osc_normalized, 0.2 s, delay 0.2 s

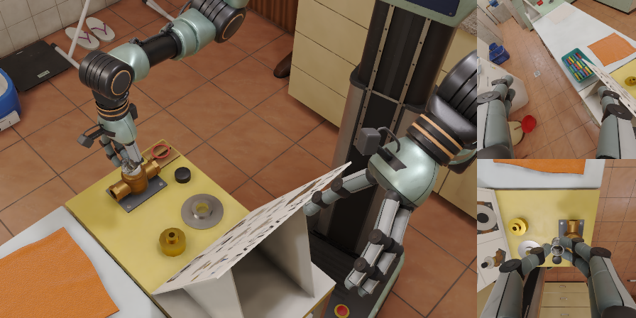R 485 -346 181, 1 0 -100, -13 -99 0, 12, tips 0 -16 146, 12 12 146, -12 14 147. L 590 153 485, 70 -28 -66, -60 -72 -34, 126, tips 0 75 145, 12 -74 147, -12 -74 147. Base. Camera 938 245 1036, -53 -36 -77, -57 82 1

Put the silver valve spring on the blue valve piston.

[-0.090, -0.076, -0.022, 0.000, -0.003, 0.007, 1.00, 0.000, 0.000, 0.000, 0.000, 0.000, 0.000, 0.000, 0.000, 0.000, 0.001, -0.002, 0.000, 0.000, 0.000, 0.000, -1.00, 0.000, 0.000, 0.000, 0.000, 0.000, 0.000, 0.000, 0.000, 0.000, 0.000, 0.000, 0.000]
